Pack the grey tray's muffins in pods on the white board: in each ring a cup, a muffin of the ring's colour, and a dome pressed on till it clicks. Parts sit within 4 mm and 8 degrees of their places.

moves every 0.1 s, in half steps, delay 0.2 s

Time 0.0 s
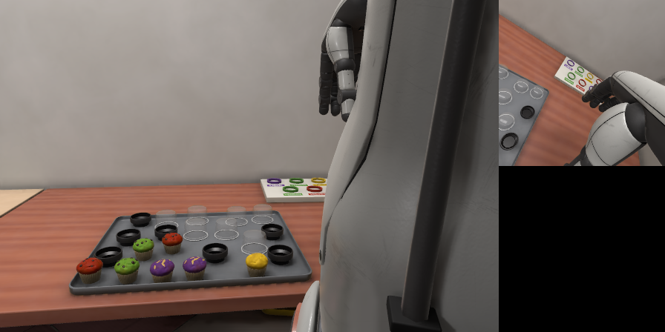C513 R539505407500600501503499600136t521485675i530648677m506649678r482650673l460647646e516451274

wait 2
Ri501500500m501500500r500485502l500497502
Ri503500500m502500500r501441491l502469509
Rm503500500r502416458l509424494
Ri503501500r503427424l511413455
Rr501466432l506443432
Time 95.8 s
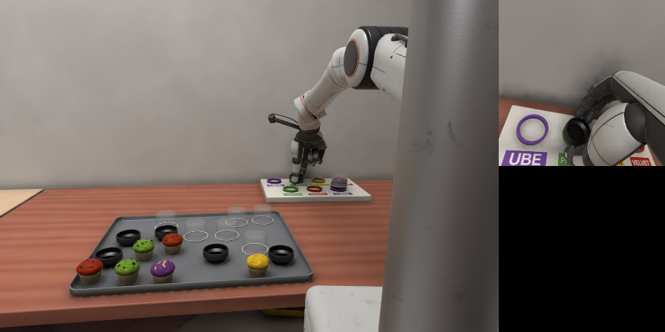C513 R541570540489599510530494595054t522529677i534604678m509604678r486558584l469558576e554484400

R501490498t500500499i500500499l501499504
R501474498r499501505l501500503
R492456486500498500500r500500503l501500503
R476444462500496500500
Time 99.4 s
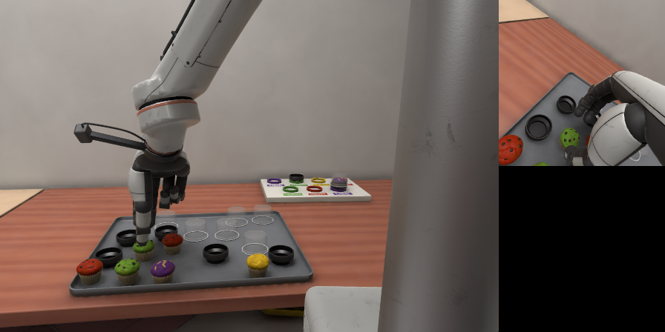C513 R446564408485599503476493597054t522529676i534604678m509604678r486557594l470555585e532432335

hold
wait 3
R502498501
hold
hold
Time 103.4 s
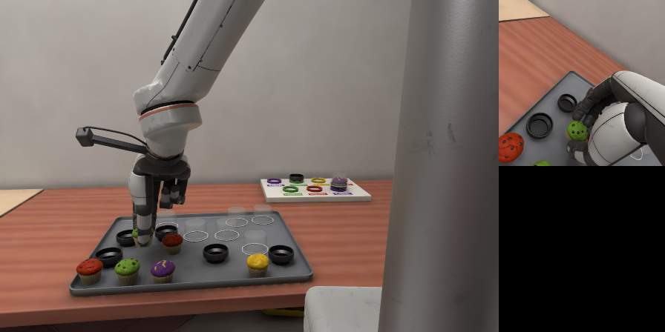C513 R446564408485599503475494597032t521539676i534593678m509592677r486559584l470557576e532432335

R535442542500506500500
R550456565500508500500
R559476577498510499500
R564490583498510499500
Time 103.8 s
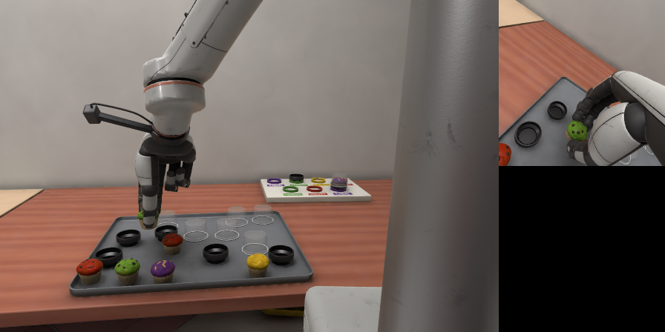C513 R451554415485599504478493597032t521539676i534593678m509592677r486559584l470557576e539429334

R565496586500510500500
R565498586502512501500
R566500584503512499500
R565498586503512499500t501504499i500498500m500499500
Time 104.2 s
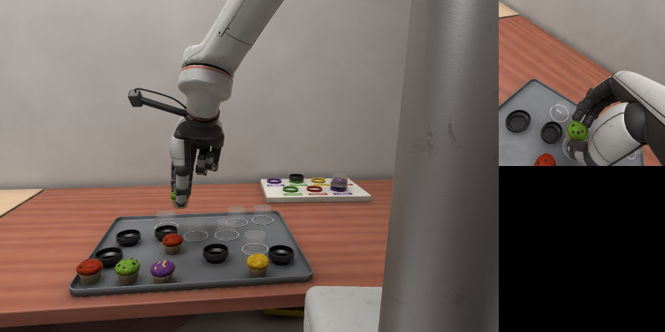C513 R465552433485599503485495599031t521539676i534592678m509592677r486559584l470557576e541430340

R565500586503512499500
R563498585503512499500
R566498584503512499500
R565498586503512499500t500503500
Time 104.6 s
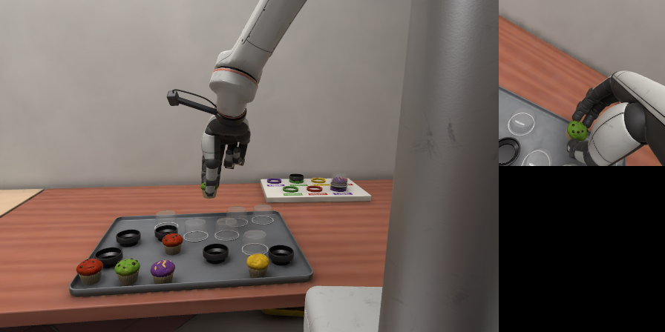C513 R479553453485599505494494600031t522540676i534593678m509592678r486559584l470557576e542433348

R565498586501512498500
R565498586501510498500
R565498586502510501500
R565500586502512501500t500504499i499497499m500498499
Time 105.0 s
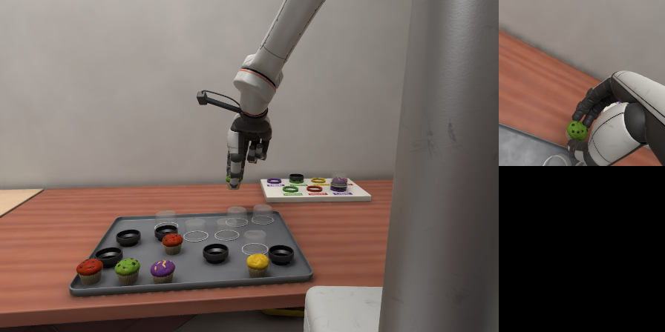C513 R493553472486599506502495600031t521540676i534592678m509592678r486559584l470557576e544437358

R563498585503512499500
R565498586503512499500
R565498586503512499500
R565500586503512499500
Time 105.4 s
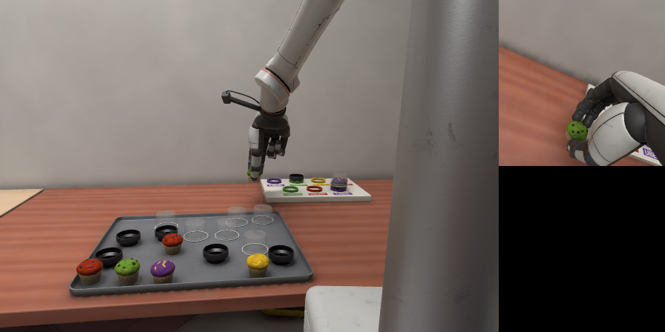C513 R508553494486599507511495599030t521541676i533592678m509591677r486559584l470557576e546444369

R565498586503512499500
R565498586503512499500
R565500586503512499500
R563502585503510499500
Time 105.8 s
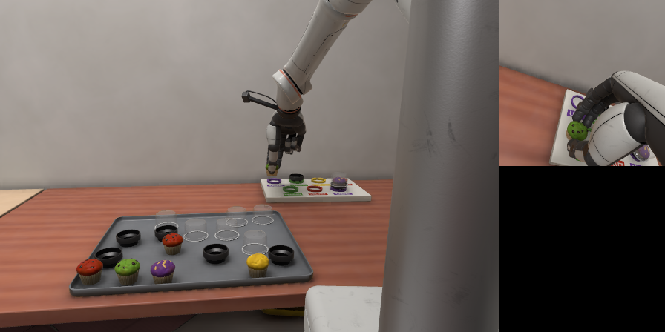C513 R521554511487599507518495598029t521541676i533592678m509591677r486559584l470557576e549454381

R563504585504510498500
R561510581504512498500
R553516571503510499500
R537520550503508499500
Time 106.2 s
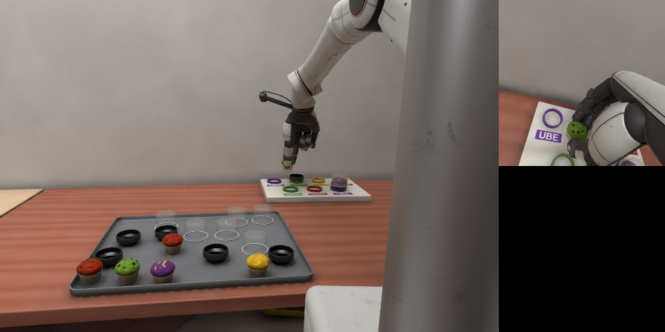C513 R536555532488599508527495596029t521541676i533592678m509591677r486559584l470557576e553469393

R520520528
R505512510
R502502501
hold
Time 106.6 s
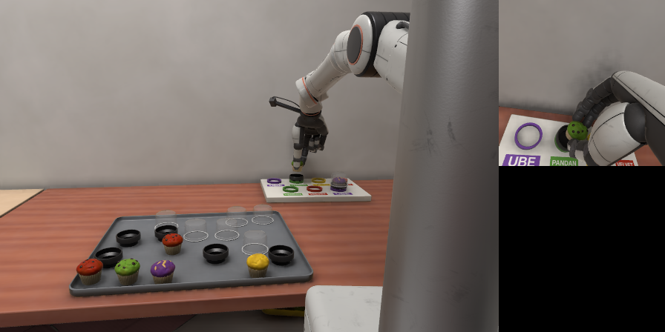C513 R542559539488599509530495595029t521541676i533592678m509591677r486559584l470557576e554481399

R499498497
R499498497502502501500
hold
R499502497
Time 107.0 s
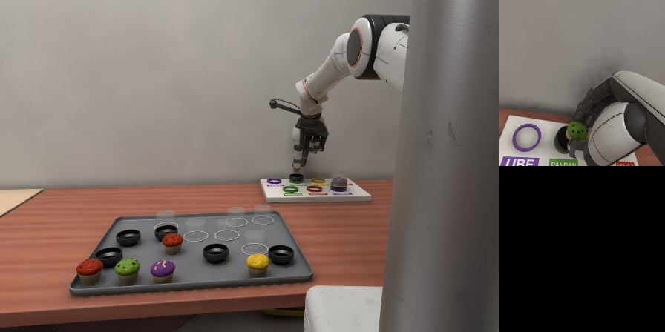C513 R542559539489599510530494595029t521541676i533592678m509591677r486559584l470557576e554480398

R498512496
R498520496
R500522496
R502520497
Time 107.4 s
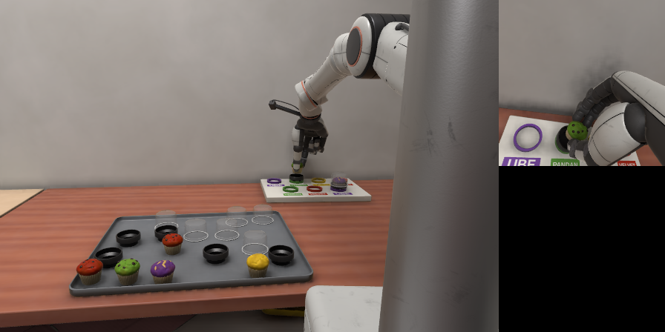C513 R541562539489599510531494595029t521541676i533592678m509591677r486559584l470557576e554480398

R501516498
R501508498
hold
hold
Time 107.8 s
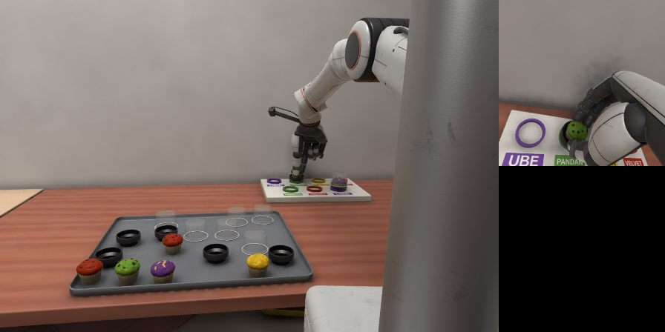C513 R541566539489599510531494595029t521541676i533592678m509591677r486559584l470557576e554482399

Rt500502500i500499500
Rt500499500i500499500m500499500
Ri500501500m500501500
Rt500498500i500502500m500502500
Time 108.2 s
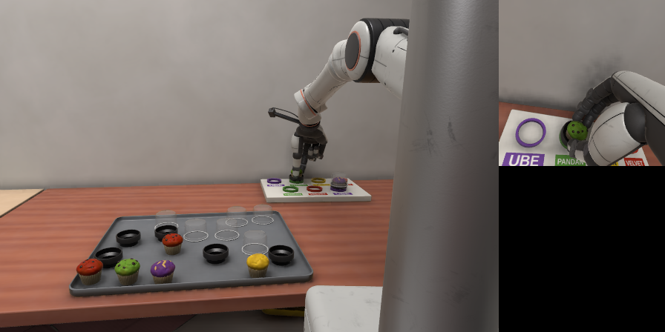C513 R541566539489599510531494595030t521540676i533592678m509591677r486559584l470557576e554482399

Rt500498500i500503500m500503500
Rt500497500i500503500m500504500
Rt500492500i500509500m500511501r500499503l500499502
Rt500492500i500509500m500512501r500501504
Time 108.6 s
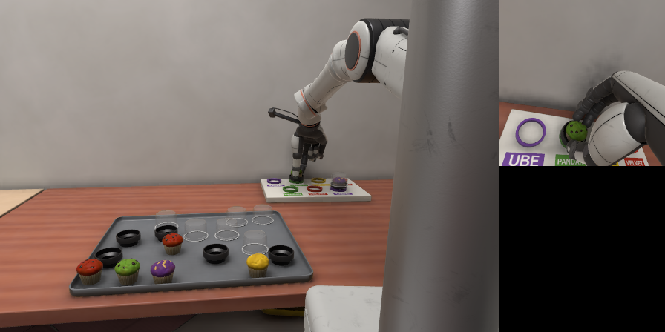C513 R541566539489599510531494595035t521538676i533595678m509594677r486559584l470557576e554482399

Rm500508501r499501505l500499502
Rm500502500r499501504l500500502
Rl500500502
Rt501499500r500499502l501500502
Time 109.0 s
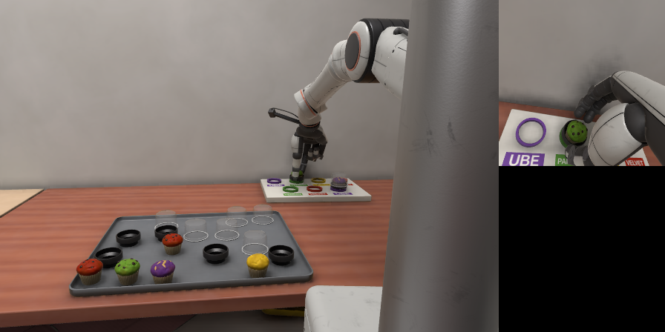C513 R541566539488599510531494595053t521530676i533604678m509605678r485560589l469556579e554482399

R501490498r500499502l501500502
R501476498l501500502
R495454492r500499502l500500502
R485434482l500500502
R468436464l501500502
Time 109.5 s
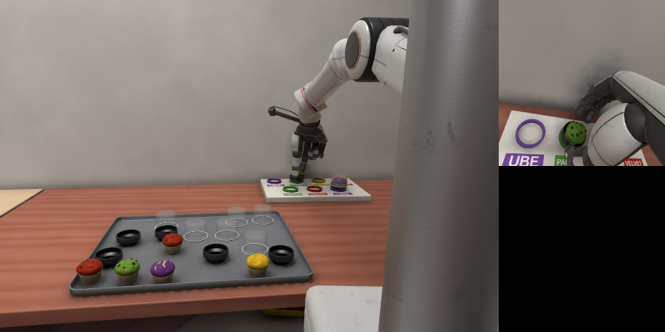C513 R541563539488599510531494595053t522529676i533604678m509604678r485559592l469556582e554479398

R446456442498502499500r500499501
R431480428498504499500l501499501
R426492425
R426500425498502499500
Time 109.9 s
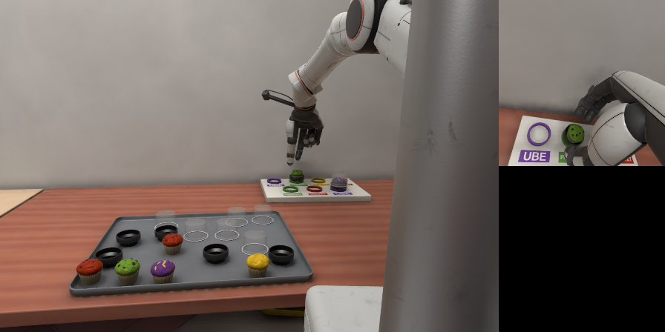C513 R532551530488599511532493595053t522529676i533604678m509604678r486558593l470556584e549464389

R424506424498502499500
R424508424498504499500
R426508425
R426506425497502501500
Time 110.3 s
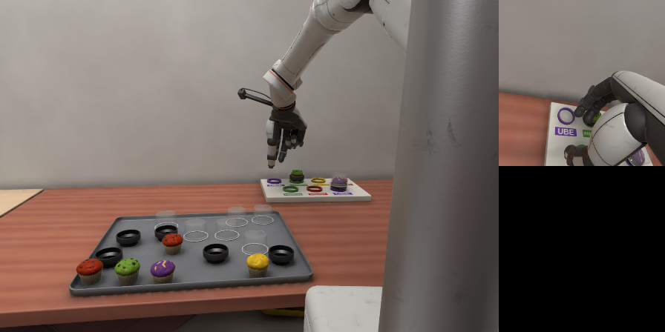C513 R515552514489599512534493594053t522529676i533604678m509604678r486557594l470555584e543454379

R427506423497502501500
R427506423498504499500
R424508424
R426508425497502501500
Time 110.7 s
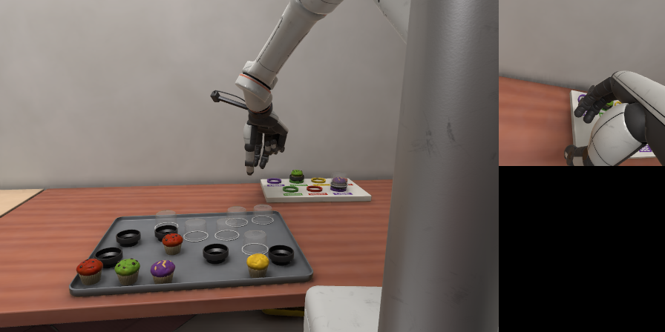C513 R499553498489599512536493593053t522529676i533604678m509604678r486557594l470555584e536448371

R426506425497502501500
R424506424497502501500
R426506425498504499500
R426506425
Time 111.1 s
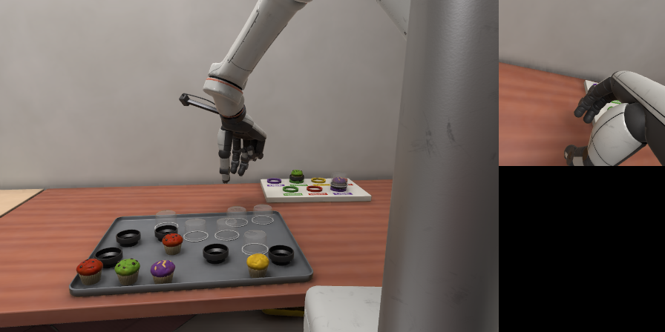C513 R482555481490599512539493592053t522529676i533604678m509604678r486557594l470555584e530446364

R426506425499502502500
R428508426499502502500
R426510425497502501500
R430514430498502499500
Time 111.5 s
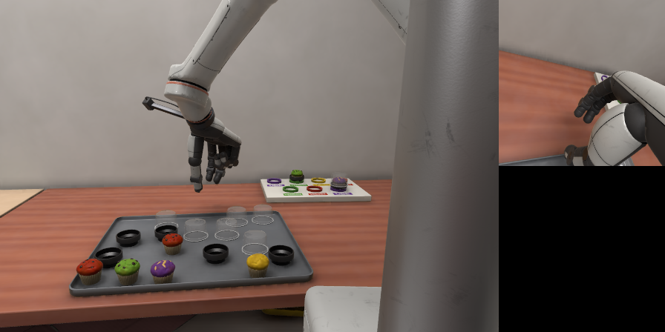C513 R464557463490599513541493591053t522529676i533604678m509604678r486557594l470555584e523445358

R434518435498502499500
R449520449
R470522468499500502500
R488518486
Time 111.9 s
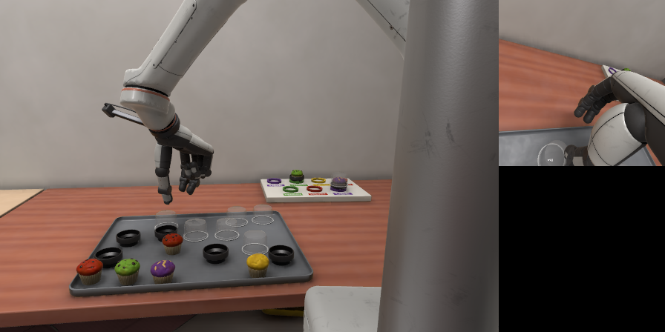C513 R451560450491599512543493590053t522529676i533604678m509604678r486557594l470555584e516448354

R497508493
hold
hold
hold
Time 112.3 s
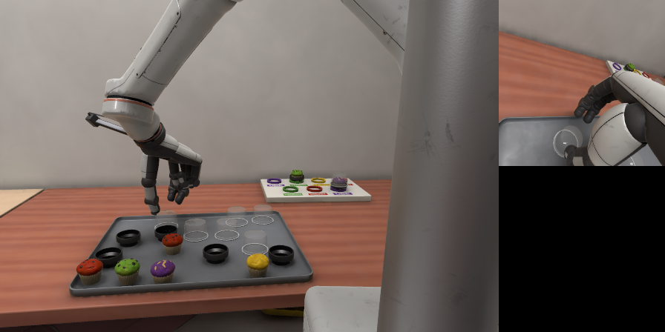C513 R447563448490599512543493590053t522529676i533604678m509604678r486557594l470555584e514449354

R504508498
R504520498
R502530497
R501530498
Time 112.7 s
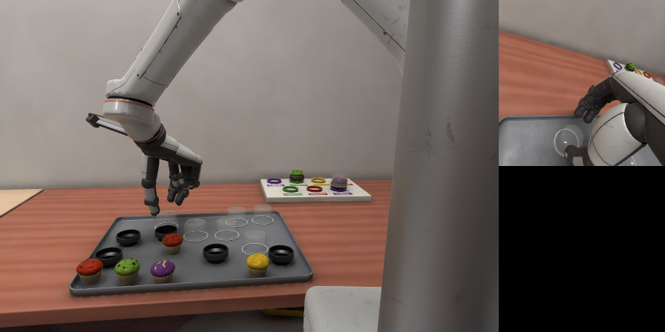C513 R448567447490599512543493590053t522529676i533604678m509604678r486557594l470555584e514450354

R501526498
R503518499
R503506499
hold
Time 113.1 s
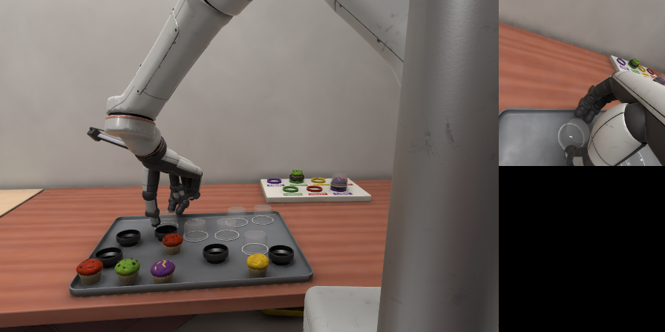C513 R448572447490599512543494590053t522529676i533604678m509604678r486557594l470555584e512452356

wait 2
Rt500502500i500498500m500498500
Rt500504500i500496500m500496500
Ri500496500m500496500
Rt500504500i500496500m500496500
Rt500498500i500501500m500495500
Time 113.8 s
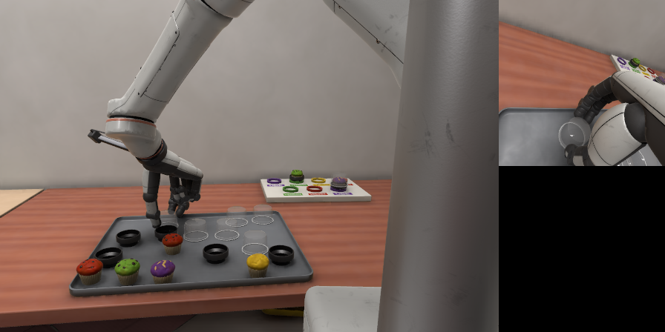C513 R448572447490599512543493590047t522532676i534600678m509600678r486557594l470555584e512452356

Rt500501500i500499500m499500500
Rt500505499i500498499m500499499r500500497l500501498
Rt500508499r500500496l501501496
R501496498i500497499m500498499r500500496
R501484498r500500496l501501496
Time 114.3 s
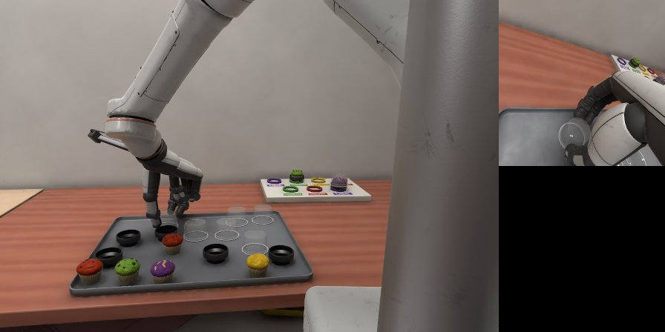C513 R448572447490599512543493590046t522533676i534600677m509600677r486557591l469556582e512452356

R501470498t500504500m500497500r500500496l501501497
R501462498r500501496l501501497
R501466498r500501496l500501497
R501480498t501505499i499497500m500497499r500501496l500501497
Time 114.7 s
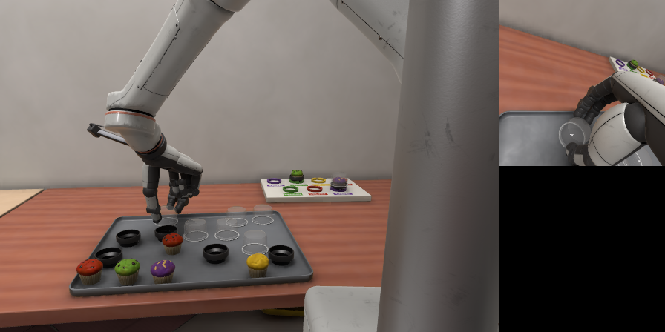C513 R448567447490599512543493590044t521534677i534599677m509599678r486557587l470557578e513450354

hold
Rt501506499i500497500r500501497l500501498
hold
R504494498i500497500r500502498
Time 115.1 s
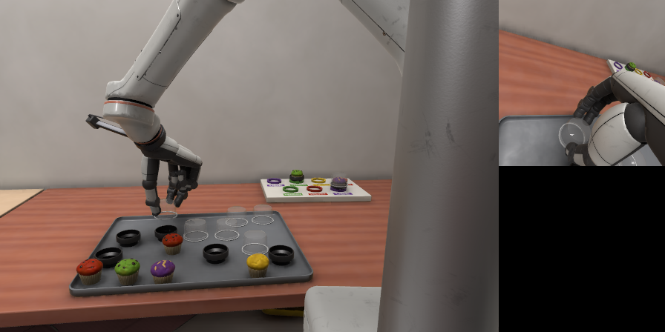C513 R447565447490599512543493590043t522534676i533599678m509598677r486558583l469558575e514449354

R504480498
R506464501
R521448520
R542440539
